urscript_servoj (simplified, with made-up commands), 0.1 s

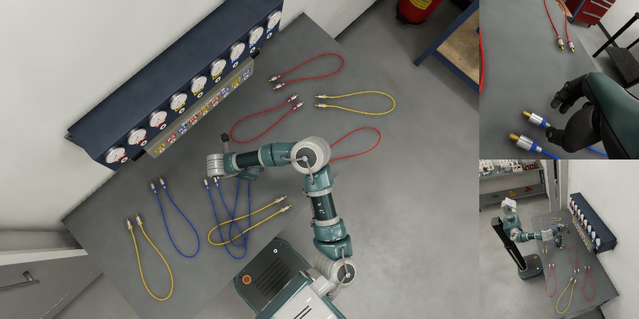R joints 114 30 -135 94 -70 98 7, 482 -229 52, 4 -10 -99, -71 -70 4, 27, tips 15 26 124, 24 68 125, 6 68 125, -10 40 66, -21 39 59. Torso joints 646. Base. Camera 320 -23 1322, 16 -15 -97, -69 -73 0
servoj([1.9817, 0.5200, -2.3524, 1.6405, -1.2235, 1.7062, 0.1293])
rq_move(184)
set_thumb([0.015, 0.026, 0.124])
set_index([0.024, 0.068, 0.125])
set_middle([0.006, 0.068, 0.125])
set_ring([-0.010, 0.040, 0.066])
set_little([-0.021, 0.039, 0.059])
set_torso([0.646])
set_base([0.000, 0.000, 0.0000])

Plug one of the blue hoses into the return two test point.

servoj([1.9369, 0.5292, -2.3602, 1.6025, -1.2552, 1.6935, 0.1097])
rq_move(176)
set_thumb([0.015, 0.024, 0.124])
set_index([0.024, 0.069, 0.125])
set_middle([0.006, 0.069, 0.125])
set_little([-0.021, 0.039, 0.060])
set_base([0.000, 0.000, 0.0001])
